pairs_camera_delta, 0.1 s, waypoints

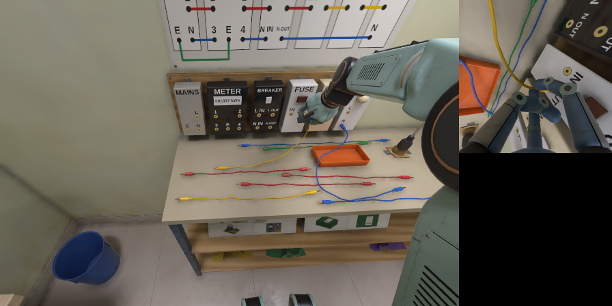R 285 -118 674, -3 23 97, -4 -97 23, 14, tips 0 28 100, 9 1 143, -8 1 142. Base. Camera 535, 0 -70 -72

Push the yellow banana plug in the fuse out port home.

position x=+0 y=-2 z=+2 rotation rx=-0.1 ry=+0.0 rz=+0.0 grip=-1 thumb thumb_x=+0 thumb_y=+0 thumb_z=+0 index index_x=-17 index_y=-3 index_z=-10 middle middle_x=+16 middle_y=-3 middle_z=-10 | base forward=+0 left=+0 turn_left=+0.0
